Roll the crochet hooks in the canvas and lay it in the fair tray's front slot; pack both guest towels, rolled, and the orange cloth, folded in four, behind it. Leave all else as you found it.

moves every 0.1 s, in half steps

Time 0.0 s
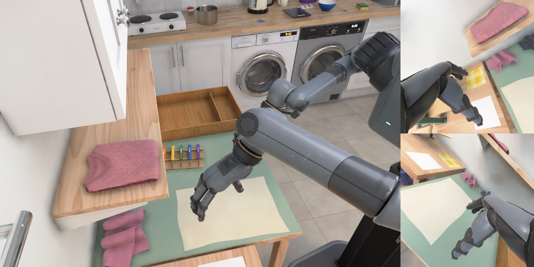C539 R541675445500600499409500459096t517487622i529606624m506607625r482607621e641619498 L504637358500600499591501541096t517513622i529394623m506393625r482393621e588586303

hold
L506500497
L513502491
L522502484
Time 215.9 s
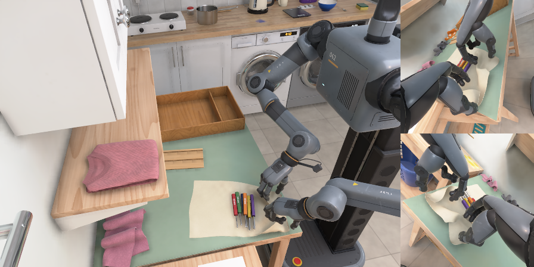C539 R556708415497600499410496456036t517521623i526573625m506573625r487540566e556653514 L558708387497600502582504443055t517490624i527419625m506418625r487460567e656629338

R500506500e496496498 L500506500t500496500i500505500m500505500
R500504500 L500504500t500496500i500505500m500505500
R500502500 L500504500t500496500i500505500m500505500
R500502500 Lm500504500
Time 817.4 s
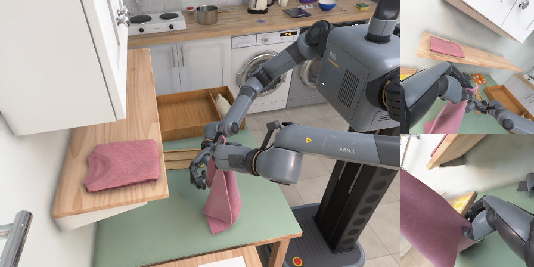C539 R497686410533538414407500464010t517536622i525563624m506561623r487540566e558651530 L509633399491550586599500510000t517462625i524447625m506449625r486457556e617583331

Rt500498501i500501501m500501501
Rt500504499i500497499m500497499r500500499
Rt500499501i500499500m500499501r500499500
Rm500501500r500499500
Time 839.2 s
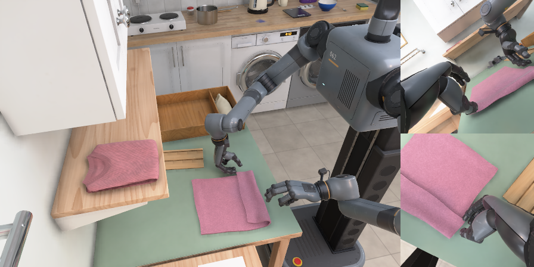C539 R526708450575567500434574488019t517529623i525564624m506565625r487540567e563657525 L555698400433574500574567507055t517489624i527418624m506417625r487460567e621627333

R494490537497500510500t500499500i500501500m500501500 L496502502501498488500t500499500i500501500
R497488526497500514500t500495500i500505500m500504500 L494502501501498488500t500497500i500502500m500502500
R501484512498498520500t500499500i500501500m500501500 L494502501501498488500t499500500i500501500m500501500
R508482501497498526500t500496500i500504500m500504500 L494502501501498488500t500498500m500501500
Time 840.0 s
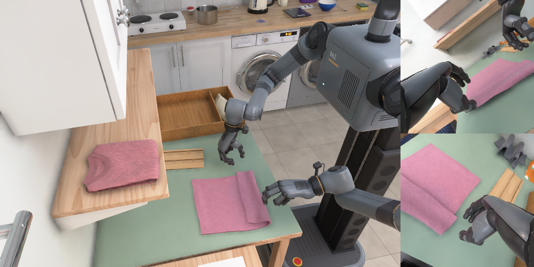C539 R527701455547588498413546483031t516523623i526571625m506571625r487540567e571657539 L553700401449586499586551510044t517483623i526422624m506422624r487459566e620624332

R521482492497500530500t500499500i500501500m500501500 L494502501501498486500i500501500m500501500
R519488492497500528500t500497500i500502500m500502500 L494502501501498488500m500501500r500500501
R519494492499498526500e514500517 L494502501501498488500t500500501
R519496488499498524500 L494502501499500488500t500497500i500502500m500501500
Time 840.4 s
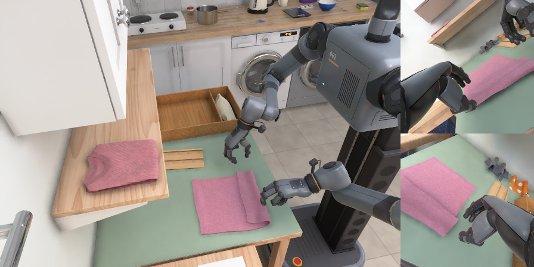C539 R531698453526596496405525482035t516521623i526573625m506573625r487540567e575658543 L551701401458591499590542511044t517483623i526423624m506423625r487460567e618622331

R519498488498500522500 L496502500499500490500t500499500i500501500
R519502486498500520500 L496502500501500490500m500501500
R520502484500500520500 L494502501501500490500m500501500
R520504482500500520500 L494502501501500490500t500497500i500501500m500501500
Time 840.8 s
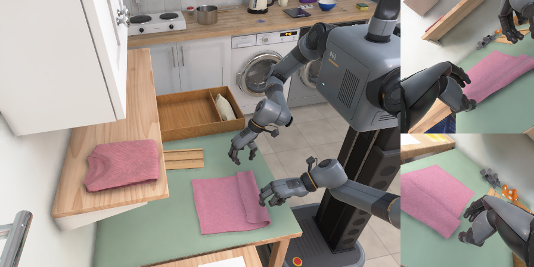C539 R535698450510599495402509482036t516520623i526573625m506573625r487540567e578660543 L551701401466594499593534511042t517482623i526424624m506424625r487460567e617621331

R520506482498500520500 L496502500501500490500t501500500i500500501
R520508480498500520500 L496500500501500490500t500498500i500501500m500501500
R522508480500500520500i500501500m500501500 L496500500501500490500t500500501
R520510480500500520500 L496502500499500492500t499500500m500501500
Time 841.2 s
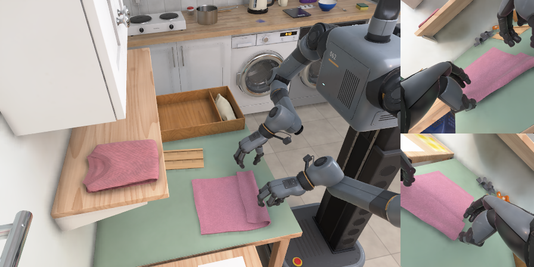C539 R538699445494600495402494482036t516520623i526573625m506573625r487540567e581662541 L550702401473596500596527512039t517481624i526425625m506425625r487460567e616619331

R518510480500500518500 L498502500499500492500
R516510484499500514500 L498502500501500494500
R513510487499498510500 L498500498499500494500m500501500
R509508489499498508500 L498500498500500496500t501499500
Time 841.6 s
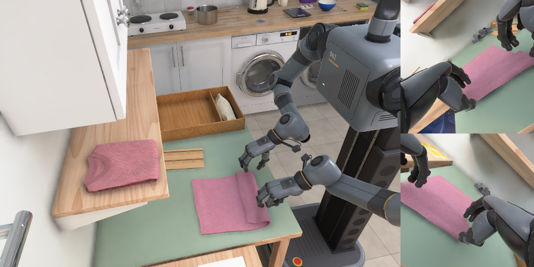C539 R541701441483598494403482482037t516520623i526574625m506574625r487540567e583664539 L550702401478598499597522511039t516481624i526426625m506425624r487460567e615619331

R507506491499500506500 L498500500
R506504495 L498500500500500498500
R502502498500500502500
R500500500
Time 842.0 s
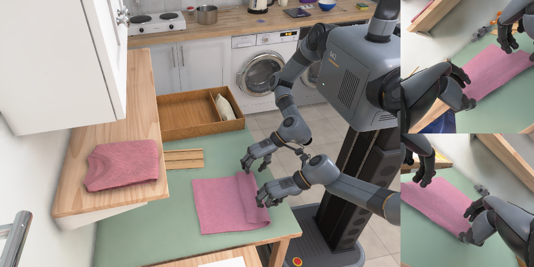C539 R542702440480598494404479482037t516520623i526574625m506574625r487540567e584665538 L549702401480598499597520511038t517480624i526426625m506426624r487460567e614618331

hold
Rt500499500 Lt500501500m500499500
R498502500500500498500 L498502500
R494504499500500496500i500501500m500501500 L494506499500498498500t500502500i500499500
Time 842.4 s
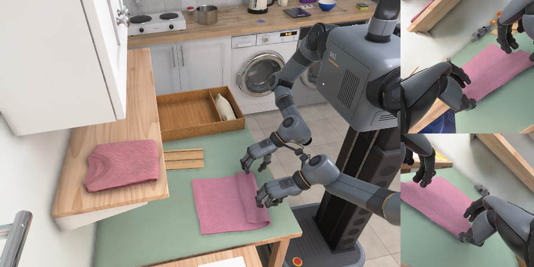C539 R542703440480598494404480482038t516520623i526574625m506574625r487540567e584665538 L549703401480598499597520512039t517481624i526426625m506425624r487460567e614619331

R492508497502502496500t501499500e489498493 L488508497502498496500t500502500i500498500m500498500
R489512495501502494500 L483512496501500494500m500499500
R485516493501502492500t500498500i500501500m500501500 L481516496501500492500t500504500i500496500m500496500
R485516493501502490500 L481516496501498490500t500501500i500499500m500499500
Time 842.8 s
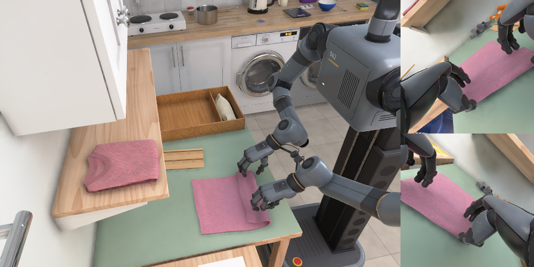C539 R540706439486599495403485483040t517518623i526575625m506575625r487540567e582665536 L545706400485599500598515513045t517484624i526422625m506422625r487460567e612619332

R487516495501500488500t500498500i500502500m500502500 L485516495501498490500t500504500i500496500m500496500
R492516499503500490500 L490516497501498490500
R496514500501502494500 L494514499t500503500
R500514500 L498514500e488502503
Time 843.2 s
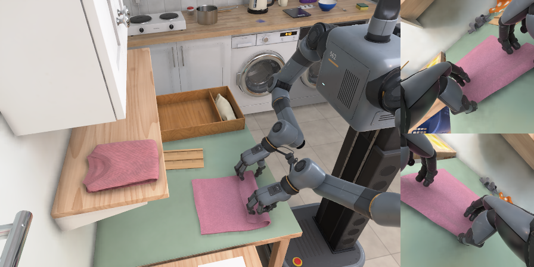C539 R538709439492600496402492483043t517517623i526577625m506577625r487540567e581665534 L543709400491600500599509514051t517487624i527419625m506419625r487460567e609620333

R500512500500500500500 L502512500e492502503
R500508500 L500508500
R500506500 L500506500
R500506500 L500504500
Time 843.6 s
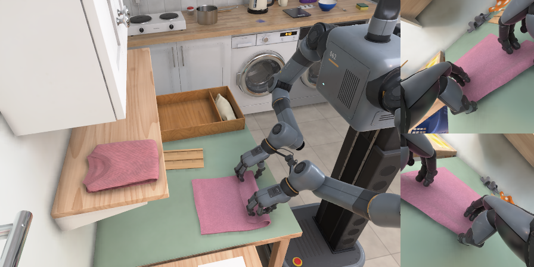C539 R538711438492600496402491483043t517517623i526577625m506577625r487540567e582665534 L544711400491600500599509514051t517487624i527419625m506419625r487460567e608621333

L500502500
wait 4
R500502500 L500502500
R500504500 L500504500
R502506500 L500506500
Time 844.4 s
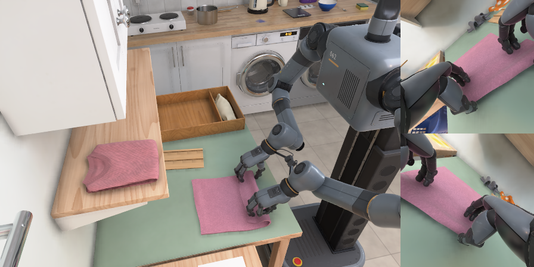C539 R538712438492600496402491483043t517517623i526577625m506577625r487540567e582665534 L544712400491600500599509514051t517487624i527419625m506419625r487460567e608621333

hold
R500502500 L500502500
hold
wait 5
L502502500
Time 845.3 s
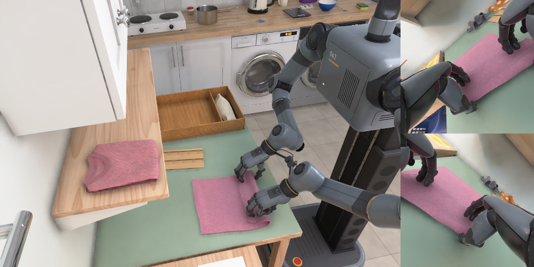C539 R538712438492600496402491483044t517517623i526577625m506577625r487540567e582666534 L543712400491600500599509514051t517487624i527419625m506419625r487460567e608622333

Rt500501500i500498500m500498500 Lt500498500i500502500m500502500
Rt500505500m500497499r500500499 Lt500494500
Rt501511499i500495500m500495499r500500497 Lt500489499i500505500m500504499r500500497
Rt501513498i500494499m500494498 Lt501488499i500506500m500506499
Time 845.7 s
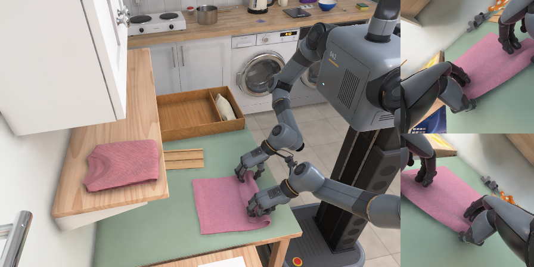C539 R538712438492600496402491483033t517524623i526573625m506573624r487540565e582666534 L544713400491600500599509514040t517479623i526423625m506422624r487460565e608622333

R502500502t501512498i499494499m500494499r500500497 Lt501490498i500506499m500506499r500500497
Rt500506499r500500497 L502500500i500505499m500505499r500500497
R502500500t500501500r500500497 Lt500497500i500503500m500503500
R504500500t499498501m500499501r500500497 L504500500t499501501r500500499
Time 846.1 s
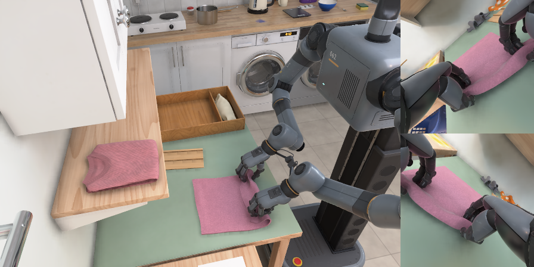C539 R539712439492600496402491483021t518531622i526569624m506569623r487540561e582666534 L544713400491600500599509514028t518472622i526428624m506428623r487460562e608622333

Rr500500497 L506500501t499507502i500500501m500500502r500500505
R506500499r500501498 L508500501t500500501i500501500m500501500r500500504
R506500499t500501500i500498500m500498500r500501500 L508500501t500493499i500504499m500504499r500500501
R506500499t500506499i500496500m500496499r500501500 L508500499t501486497i499507499m500507498r500500497
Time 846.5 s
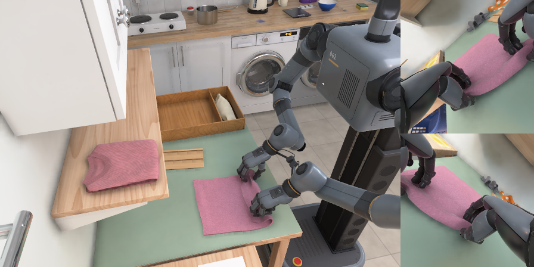C539 R540712438492600496402491483021t517530623i525568624m506568624r487541559e583666534 L546713400491600500599509514024t517471623i526430624m506430624r487460565e609622333

R508500501i500496500r500501499 L508500499t501490498m500505499
Rt500503499r500501498 Lt500497499i500503500m500502500r500500497
Rm500499500 Lt500502501r500500497
Rt500498501r500500501 Lt499504501m500500501
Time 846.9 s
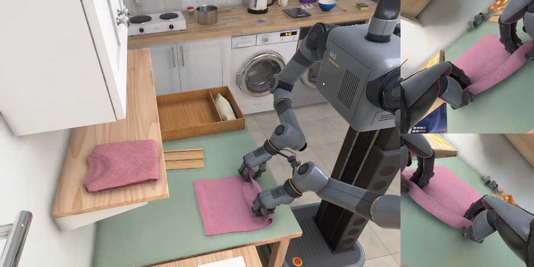C539 R541712439492600496402491483015t517534622i525565624m506565623r487542557e583666534 L546713399491600500599509514016t518466622i525434624m506433623r487460561e610622333

Rt500497502i500501501m500500501 Lt499504501m500500501r500499498
Rt500497501r500499503 Lr500499500
Rr500499503 Lt500502501i500499501r500499501
Ri500499500m500499500r500499503 Lt500502501r500500503
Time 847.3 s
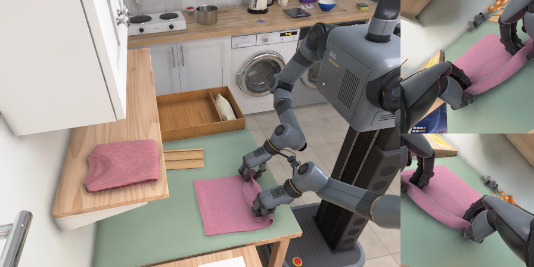C539 R541712439492600496402491483018t517531623i525566625m506565624r487541561e583666534 L546712400491600500599509514019t517469623i525433624m506433624r487459560e610622333

Rr500499503
Lr500501502
Rt500501500i500499500r500500502 Lr500501502
Rt500503500i500498500m500499500r500501500 L502500502i500501500
R502500500t500505499i500497499m500498499r500500498 Lt500499500i500503500m500502500r500500504
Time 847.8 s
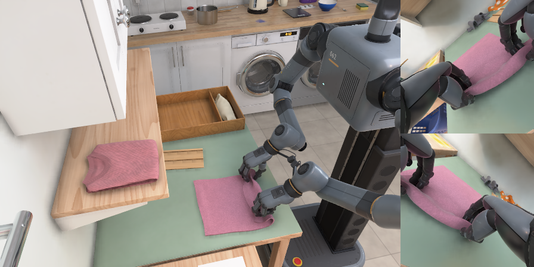C539 R541712439492600496402491483015t517532623i525564625m506564624r487541563e583666534 L547712400490600500599509514020t517470623i525434625m506433624r487460564e610622333

R504500500t501509498i500496499m500496499r500500497 L504500502i500502500m500501500r500500503
R506500501t501510497i500495498m500495498r500500497 Lt501493498i500504499m500503499r500500501
Rm500495499r500500497 L506502499t501488497i500506498m500505498r500500497
R504500502t500506498i500496499 Lt501488497
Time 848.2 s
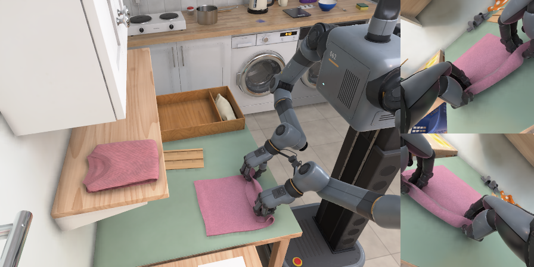C539 R542712439492600496402491483004t518539621i525561623m506560623r487541559e583666534 L548713400491600500599509514008t518462622i525438624m506437623r487460564e610622333

Rr500501497 L504500502i500504499r500500497
R502502500 L504500502m500503500r500500497
Rm500497499 Li500504500r500500497
R502500500t500505499i500496499r500501499 Lt500495498i500504499r500500497
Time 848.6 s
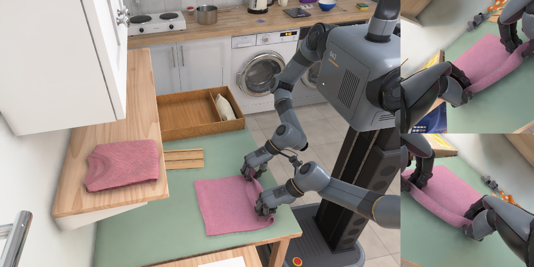C539 R542712439492600496402491483004t518539621i525560623m506559623r487542557e584666534 L548713400491600500599509514005t517460621i525439624m506439623r487460561e611622333

Lt501494498i500505499m500503499r500500497
Rt500506498 Lm500504499
Rm500497499 Lr500499498
hold
Li500505499r500499499
Lr500499499
Lt501493498r500499499
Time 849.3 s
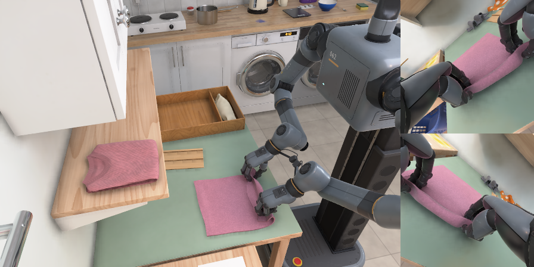C539 R542712439492600496402491483004t518539621i525560624m506559623r486543557e584666534 L548713400491600500599509514004t517461621i525440624m506440623r487458557e611622333

R500498500502500498500 L500498500502500498500r500499499
R498496500502500496500 L500494500501500494500
R498492500501500492500 L498492498501500492500i500505498m500504499
R498490500501500490500m500497499 L498490498501500492500
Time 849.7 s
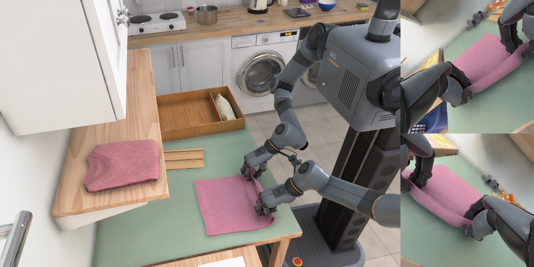C539 R542711439495600497402495483003t518540621i525560624m506559623r486543557e583666534 L548712400494600501599506514004t517461622i525440624m506440623r486457556e610620332

R496488500501500490500e487498495 L496486498501500488500t501492498
R496488500503500488500e483496494 L496484498503500486500
R494486501504500483500i500496499 L496484498502498484500
R494484497504500481500 L494484497502498482500i500506498
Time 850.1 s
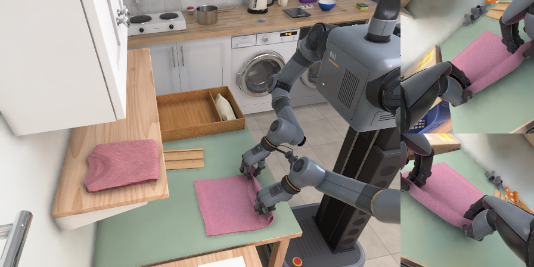C539 R541709439505600499402505483003t518539621i525560624m506558623r486543557e581666533 L548709399505600503599495515003t517460622i525440624m506441624r486457556e608616332

R492488497504500477500 L491486495504500477500
R488490499505500475500i500496499 L489490495503500474500
R484492498505498471500 L485492495505498469500
R479494496507498467500 L481492494505498467500e461468508
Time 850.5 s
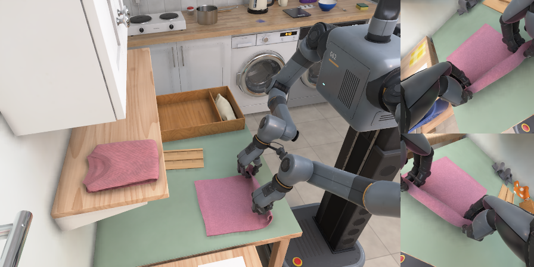C539 R540706438524597503404524483003t517539621i525560624m506558623r486543556e577665528 L546706399524597506596476515003t517461622i525440624m506441624r486457556e603611332

R475496495506498465500 L477494492504498465500
R473496495506498465500 L475496493506498463500
R473496495506500465500 L475498495506498465500t501491497
R477500494505500467500 L477498494505500467500
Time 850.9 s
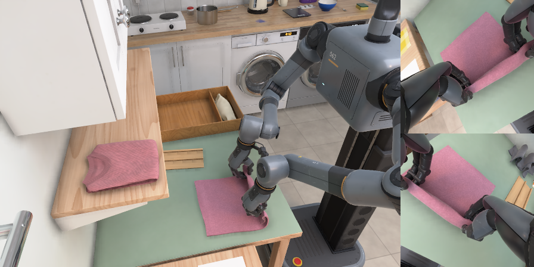C539 R535705437549587508414549484003t517539621i525559624m506558623r486543556e571664520 L541705397548587511586451515003t517461622i525441624m506441623r486457556e593606336

R479502496505500471500 L481502494505500471500m500504499
R481504496505500475500 L481504496505498473500
R481506496504500477500 L483508496503498476500
R481510496504500477500 L481510496503498476500
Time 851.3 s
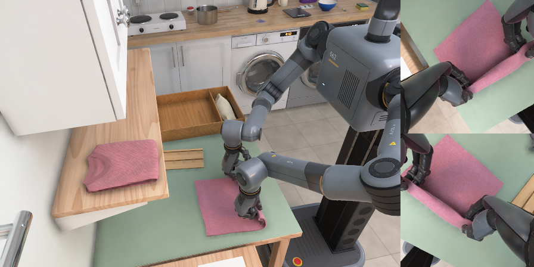C539 R531706436565575511426566486003t517539621i525559624m506558623r486543556e566661512 L538705396565575514574434513003t517461623i525441624m506442624r486457556e585607341

R484510498504500479500 L484510498504498477500
R488510497504500481500 L486510497504500481500
R490508497503500486500e478482482 L490512497503500486500i499506499
R492508497503500488500e477480490 L494510499501500488500
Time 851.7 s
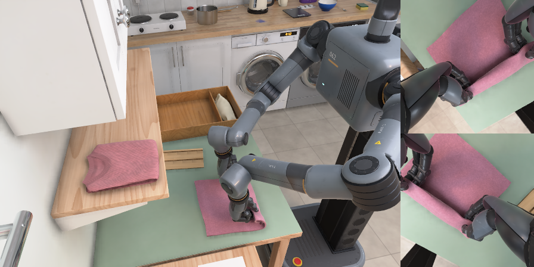C539 R529708436576564513437577488003t517539621i525559623m506558623r486543556e561658507 L535707396575564516563423512003t517461623i525441624m506442624r486457556e579611346

R494506501501500492500t501507498e481484496 L496506500501500492500
R496504500501500494500e488488497 L496504500501500494500t501490496
R498502500i500496499e492492497 L498502500i500506498m500504498
Rm500497499
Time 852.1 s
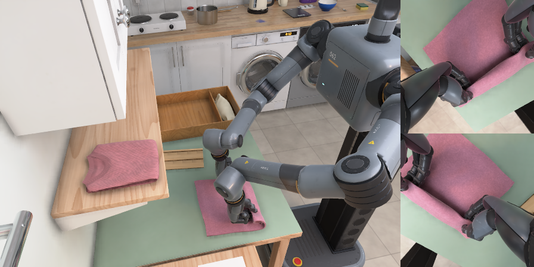C539 R528708436579560514441580489003t517539622i525559624m506558623r486543556e558655506 L534708396578560517559420511003t517462623i525442624m506442623r486457556e577613348

Lt501489497
hold
L500500500
Lm500504499
hold
R500500500
L500500500t501493498i500505499m500503499r500501502
R498500500 Lt500501500i500501500m500499500r500501505
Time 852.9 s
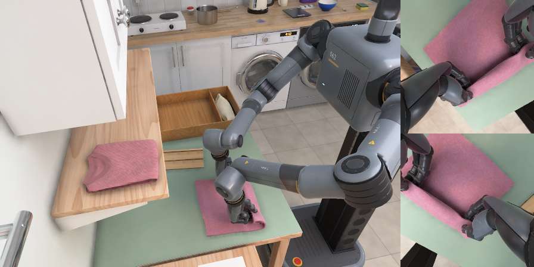C539 R528709436579560514441580489003t517539622i525559624m506557623r486543556e558655506 L534708396578560517559420511003t517461623i525441625m506442624r486458557e577613348

Rt500504499i500497500m500499500r500499502 L498500500t500506500i500497500m500496500r500500507
R498498498t500496501i500502501m500503501r500499505 L496498498i500498500m500498501r500500507
R496498498t499489502i501507501m500508502r500497507 L496498498t500511500i501492500m500493501r500501505
R492498499t499492501i500504500m500505501r500498507 L494498499t500504500i500497500m500498500r500502503
